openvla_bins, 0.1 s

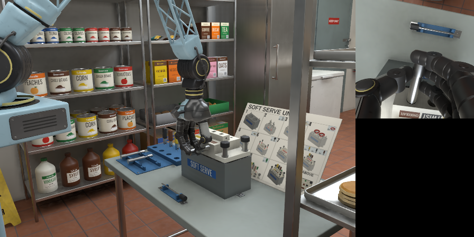R 60 103 1075, 3 97 23, -66 -15 73, 15, tips 0 -13 174, 30 2 173, 0 25 179, -30 19 179. Base. Camera 527, -3 -97 -23

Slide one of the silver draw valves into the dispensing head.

129 128 128 128 129 128 0 128 128 128 128 128 128 128 128 128 128 128 128 128 128 128
